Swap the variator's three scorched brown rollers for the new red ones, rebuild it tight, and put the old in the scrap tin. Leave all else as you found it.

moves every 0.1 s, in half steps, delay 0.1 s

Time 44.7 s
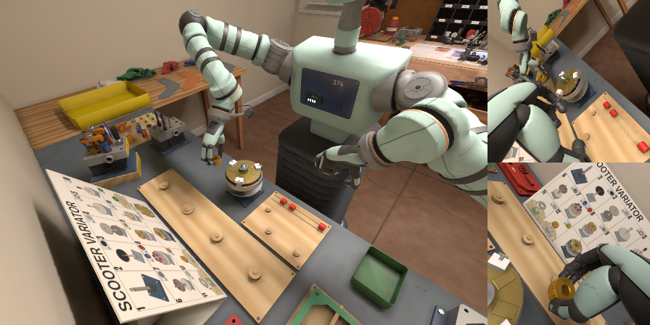C542 R476609376500600500445500416026t512519604i520557605m506559605e460535458 L546591336500600500572500431027t513488590i513433592m505463562e623584310

hold
hold
L502498502500502500500
L502498502
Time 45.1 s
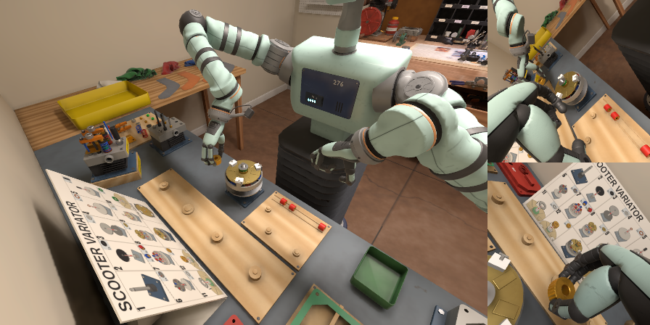C542 R476609376500600500445500416026t512519604i520557605m506559605e460535458 L546591336500600500571500430027t513488590i513433592m505463562e622584310

R500498502 L500498502
R490500500500504500500 L492500508
R476504501500508500500 L481504519
R454512499500514502500 L465510531
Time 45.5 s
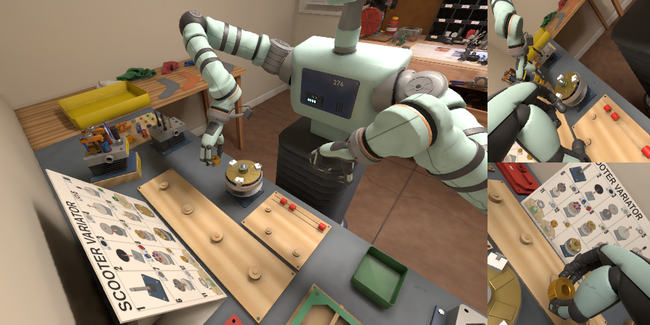C542 R474609376500600500443500418026t512519604i520557605m506559605e459536459 L544592338500600500571500430027t513488590i513433592m505463562e619585310

R434522496498520502500 L449514543
R426536494498522500500 L435518554e426524508
R424550494500522500500 L430520558e418528514
R430560496500520502500 L428520560e418526518
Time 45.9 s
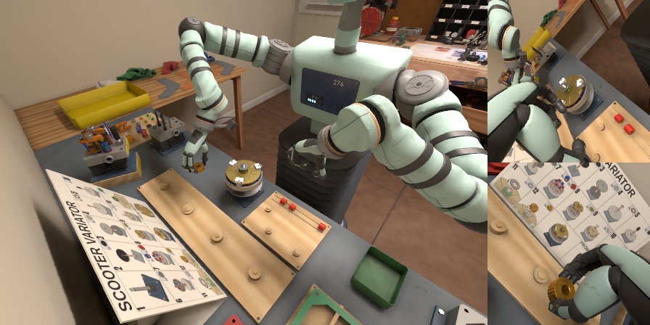C542 R458618374500600500431500428026t512519604i520557605m506559605e458541457 L530596348501600500571499430027t513488590i513433592m505463562e604589312

R438568496498516502500 L430520560e419524524
R456576497498512500500 L430520560
R474580499500508500500 L430520560500498504500
R488568500 L432518562
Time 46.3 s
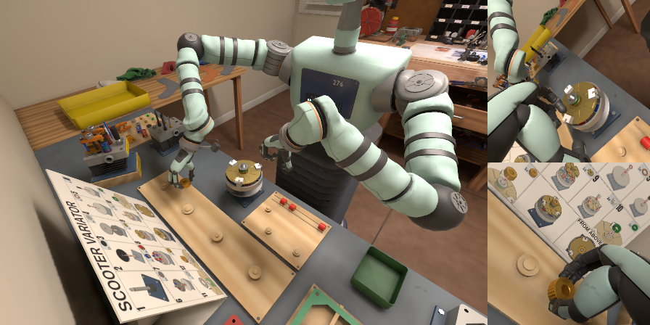C542 R447635373500600500424500435026t512519604i520557605m506559605e456552453 L514601361501600500571499430027t513488590i513433592m505463562e587593317

R500552502t503517496i499491498m499491497 L434516562500500502500e427516542
R504536502t501507499i499497499m500497499 L438514562e431516546
R504520500t499500500i500501500m500501500 L446512556
R502506500t500499500i500501500 L461506541
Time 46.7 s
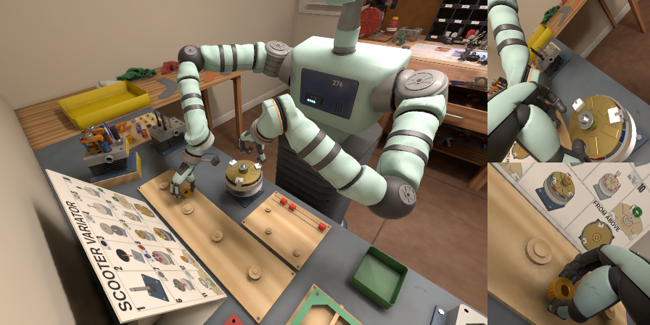C542 R447644373500600500424500435029t512518604i520558605m506560605e455558450 L500605374501600500571499430027t513488590i513433592m505463562e572595326

Rt500499500i500502500m500502500 L479502527
Rt500498500i500502500m500502500 L490500512
Rt500496500i500506500m500505500
Rt500496500m500505500
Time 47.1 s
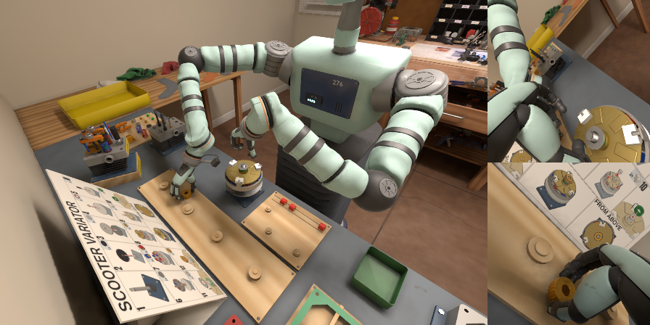C542 R447644373500600500424500435034t512516604i520562605m506563605e455559450 L497606378500600500571500430027t513488590i513433592m505463562e568595329

Rm500503500 L504498500
hold
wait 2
R504496500 L504498498
hold
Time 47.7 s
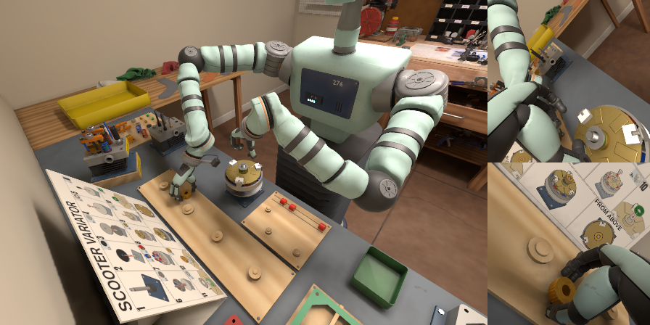C542 R447644373500600500424500435040t512513604i520565605m506566605e455559450 L497606378500600500571500430027t513488590i513433592m505463562e569595329

hold
L502496500
hold
L502502500
L502512500
L502526502
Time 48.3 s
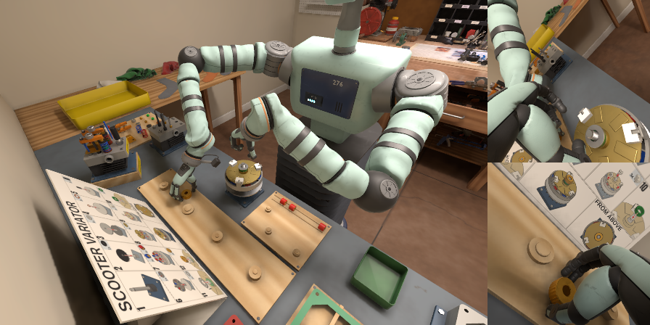C542 R447644373500600500424500435040t512513604i520565605m506566605e455559450 L497607377500600500571500430027t513488590i513433592m505463562e569596329

L500540502
L500542500
L500536500e508534514
L500528502t500496500i500505500
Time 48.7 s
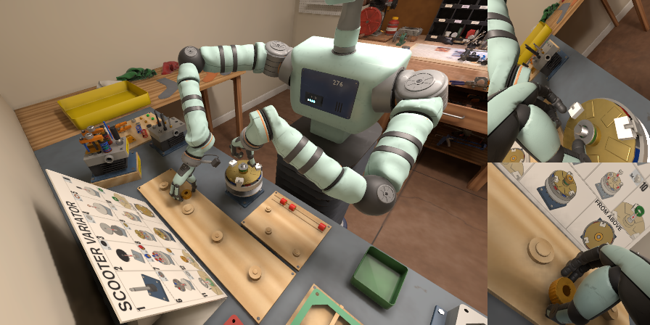C542 R447644373500600500424500435040t512513604i520565605m506566605e455559450 L496616377500600500571500430027t513488590i513433592m505463562e571602331

L502520502
L502510500i500505500
L502502500t501498500i501505500
Lt501498500i501505500
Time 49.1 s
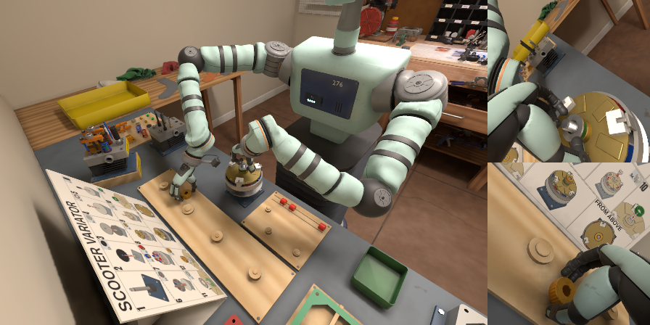C542 R447644373500600500424500435040t512513604i520565605m506566605e455559450 L496620378500600500571500430021t513484590i514439592m505463562e572605332

Li501505500
Lt500497500i500505500
Lt500498500i500501499
Li500502498
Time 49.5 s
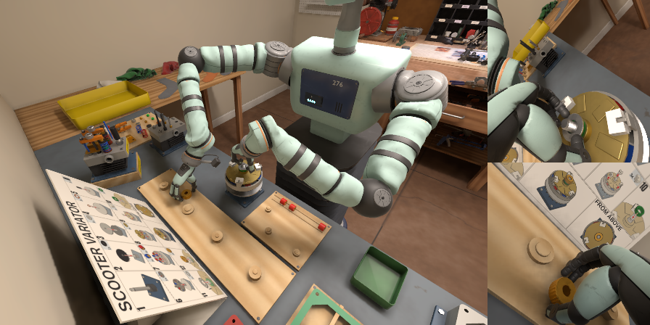C542 R447644373500600500424500435040t512513604i520565605m506566605e455559450 L496620378500600500571500430016t514483591i514444592m505463562e572605332

Lt500497499i501504498m500500497
hold
L504494500t500497499i501505499m500500497
L504486500m500500497
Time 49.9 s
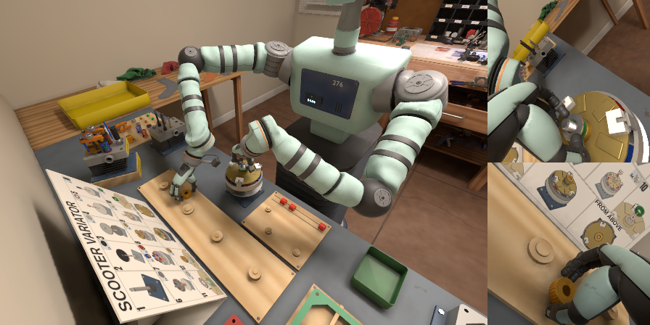C542 R447644373500600500424500435040t512513604i520565605m506566605e455559450 L496620377500600500571500430016t514481591i514443592m505463559e572604332

R504490500t501497500i500503500m500503500 L502480500i501506498
R504478502 L502476502
R504462502 L506470496m500500497
R504442502t500499500 L512464486
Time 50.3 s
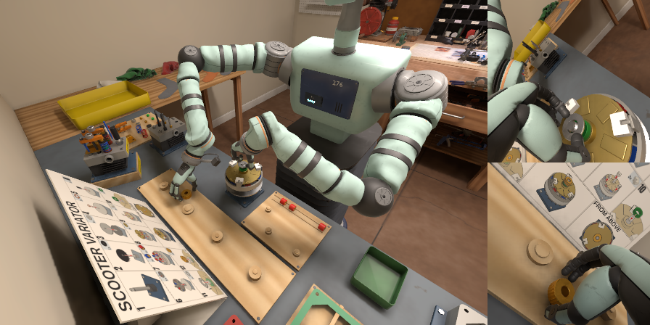C542 R447641373500600500424500435045t513511604i520568605m506568605e455556451 L496616377500600500571500430015t514481591i515443592m505463557e571601331

R504426502 L521468465
R506412500 L534484437
R518408502 L542504417e557510470
R542412503 L544520409e561520476
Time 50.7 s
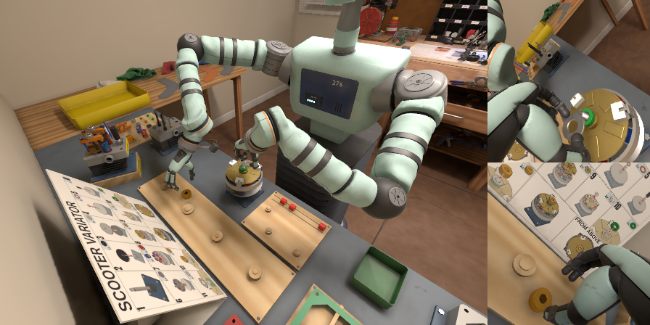C542 R448625373500600500424500435046t513510604i520568605m506569605e457545456 L501612367500600500571500430015t515481591i515443592m505463554e579600324

R562424504 L541532409e562522482
R578442508 L538540411e558522486
R588454508 L534546417e550522495
R592464507 L528552429e540526501
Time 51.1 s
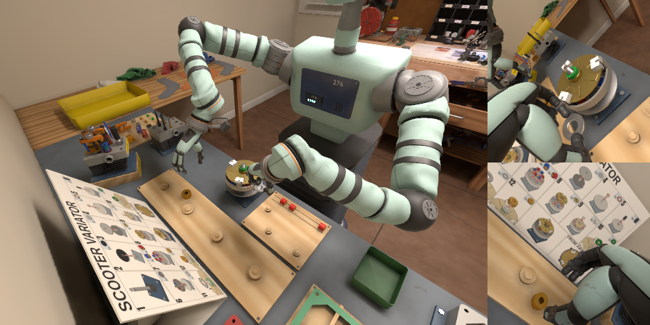C542 R462611375500600500424499435046t513510604i520568605m506569605e460536456 L509620347500600501571501430015t515481591i515443592m505463554e592605321

R596472507500500500500 L521558445
R598480509 L513564470
R596488509500500500500 L506560490
R588498508 L502544500
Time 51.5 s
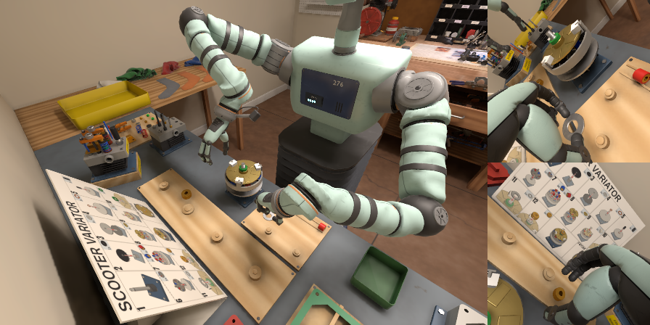C542 R483605376499600499424499435046t513510604i520568605m506569605e464530448 L513633337500600501571500430015t515481591i515443592m505463554e597611324

R572502506498500500500 L502526502
R552502505 L502510502
R530500505500500500500 L500500502
R512498504
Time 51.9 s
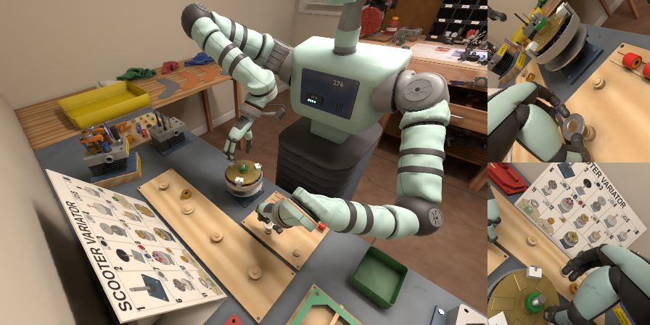C542 R496606377498600498424498435046t513510604i520568605m506569605e467529440 L513639337500600500571500430015t515481591i515443592m505463554e598613325

hold
hold
hold
hold
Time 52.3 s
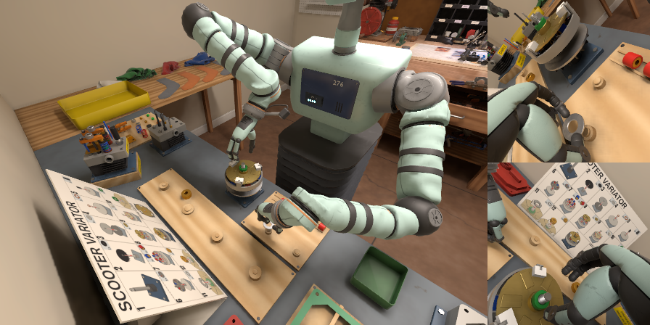C542 R497606377499600499424498435046t513510604i520568605m506569605e467529439 L513639337500600500571500430015t515481591i515443592m505463554e598613325

R500498502 L500496504
hold
hold
hold
R500510502t500503500i500499500m500499500 L500506502
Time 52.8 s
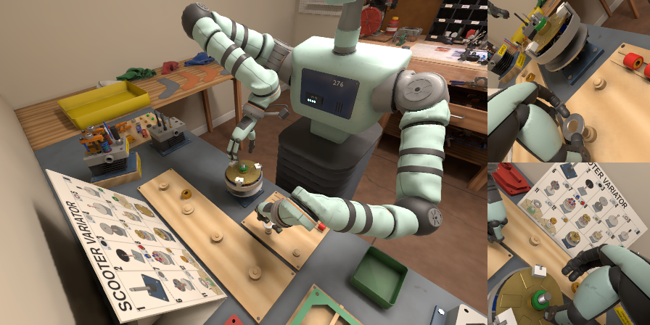C542 R497606377499600499424498435046t513510604i520568605m506569605e467529440 L513639337500600500571500430015t515481591i515443592m505463554e598613325

R500526502t500510499i499495499m500496499 L500518500
R502540502t500504500i499498500m500498500 L500524500
R502548502t500499500 L500524502i500504499m500499500
R500542502 L502518502t500499500i500501500m500499500
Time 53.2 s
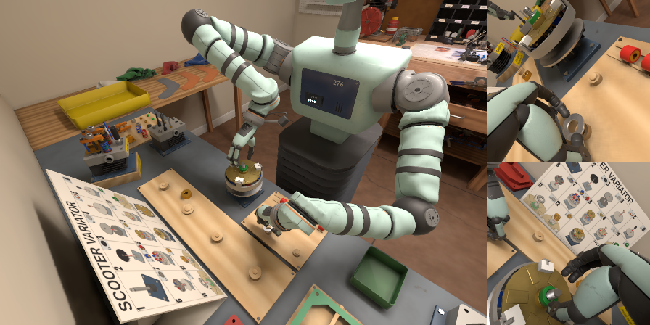C542 R497615377499600499424498435039t513515604i520566605m506566605e466534436 L513644337500600500571500430015t515481591i514443592m505463554e598616327

R500532502t500497500 L502512502t500501500i500499500m500501500
R502522502 L500506502t500502500i500499500m500501500
R502516502i501500500 L500504502t500503500i500498500
R500508502 Lt500503500i500497500
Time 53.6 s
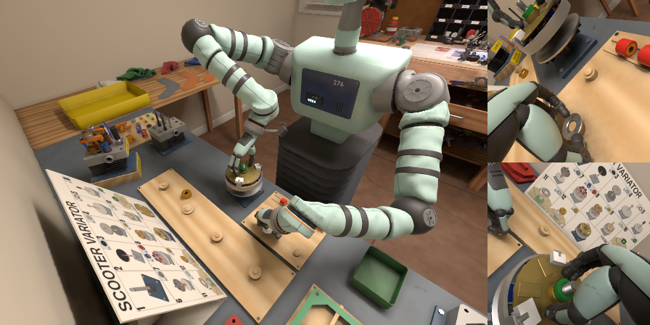C542 R497620377499600499424498435042t513512604i520566605m506566605e466538433 L513646337500600500571500430018t515483591i514441592m505464554e598616328

Lt499506500i499493500m500500501
Rt500506500i500494500m500495500 Lt499504500i499493499m500500504
Rt500511500i500489500m500489500 Lt499502500i499496499m500500505
Rt500512500i500488500m500488500 Lm500500505
